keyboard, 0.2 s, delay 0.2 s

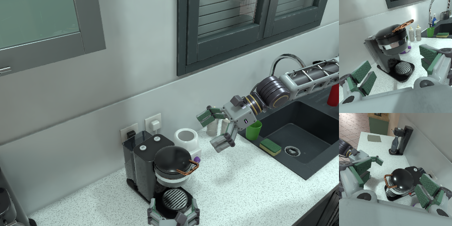R 106 546 649, -84 50 -21, -24 0 97, 112. L 4 735 534, 2 20 98, 100 0 -2, 112. Camera 1804, -1 58 81, 100 1 0

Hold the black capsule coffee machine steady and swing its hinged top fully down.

esc
